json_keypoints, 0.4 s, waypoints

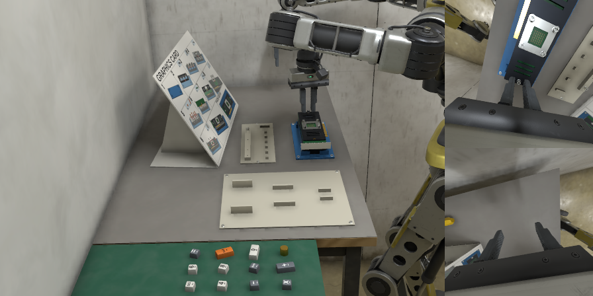R 560 -214 121, 0 0 -100, -88 -48 0, 67. L 398 1 66, 0 -1 -100, 81 59 0, 18. Base. Camera -186 1391 722, 48 -75 -46, -86 -51 -7
{"right": {"points": [559.7, -214.5, 241.3, 598.1, -193.9, 121.4, 521.9, -235.1, 121.2]}, "left": {"points": [398.1, 1.8, 186.4, 413.2, 12.4, 66.3, 382.6, -10.0, 66.5]}, "base": [0.0, 0.0, 0.000]}

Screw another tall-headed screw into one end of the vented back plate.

{"right": {"points": [559.6, -214.7, 241.2, 598.0, -193.9, 121.3, 521.9, -235.1, 121.1]}, "left": {"points": [396.8, 2.2, 185.7, 407.8, 13.7, 65.6, 385.6, -10.6, 65.8]}, "base": [-0.1, 0.0, 0.000]}
